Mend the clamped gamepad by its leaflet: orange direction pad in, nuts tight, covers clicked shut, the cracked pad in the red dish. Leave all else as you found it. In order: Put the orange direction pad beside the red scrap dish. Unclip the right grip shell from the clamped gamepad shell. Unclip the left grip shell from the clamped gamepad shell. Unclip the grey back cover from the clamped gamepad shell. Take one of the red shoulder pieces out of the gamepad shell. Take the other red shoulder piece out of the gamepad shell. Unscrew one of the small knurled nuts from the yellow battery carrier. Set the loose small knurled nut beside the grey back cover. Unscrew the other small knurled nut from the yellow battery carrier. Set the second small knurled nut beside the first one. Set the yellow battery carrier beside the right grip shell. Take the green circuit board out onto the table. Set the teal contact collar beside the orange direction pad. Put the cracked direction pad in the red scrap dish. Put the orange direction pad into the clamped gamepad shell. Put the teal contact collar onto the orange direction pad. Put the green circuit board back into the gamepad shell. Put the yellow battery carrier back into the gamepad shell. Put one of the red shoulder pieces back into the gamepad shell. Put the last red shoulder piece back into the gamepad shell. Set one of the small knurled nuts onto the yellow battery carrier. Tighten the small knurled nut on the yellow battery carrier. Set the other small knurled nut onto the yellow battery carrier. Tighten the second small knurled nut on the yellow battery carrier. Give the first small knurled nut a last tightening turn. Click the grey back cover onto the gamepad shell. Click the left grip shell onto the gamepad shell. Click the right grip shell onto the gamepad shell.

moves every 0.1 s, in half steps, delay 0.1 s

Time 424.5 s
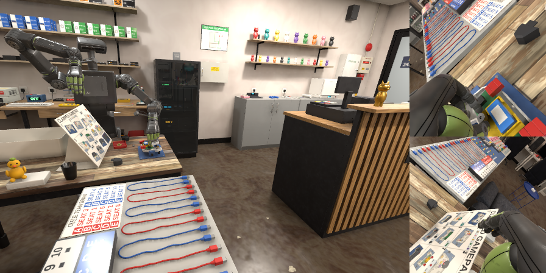C519 R322537531499600500542500409096t515488623i521606624m504606625r487607622l472604602e237471547 L421612529499600502481498598005t517467624i516437624m507456569r491459560l479460555e405573626

hold
L500496500t500501500
hold
hold
hold
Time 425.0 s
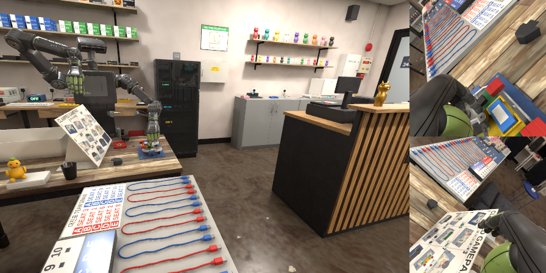C519 R322537531499600500542500409096t515488623i521606624m504606625r487607622l472604602e237471547 L422612529499600502481498598006t517467624i516438625m507456569r491459560l479460555e405573626

L498482501t500499500
L495466504500498500500t499506500i499496500m500500502r500500502l500500502
L485462511500494500500i499495501m500501503l500500503
L469472521500488500500i499495501m499501504r499500502l500500504
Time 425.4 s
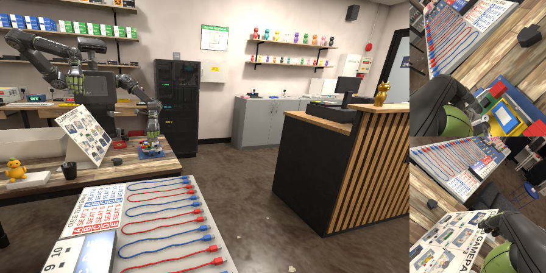C519 R322537531499600500542500409096t515488623i521606624m504606625r487607622l472604602e237471547 L421608530499600501480498598009t516470624i515436625m507456570r491459561l479461556e406572626

L448484534500482500500t499503501m499500502r499500502l500500502
L433494544500476500500m500500502l500500502
L422500550500472500500m500499502r500500502
L421502552500472500500r500500502
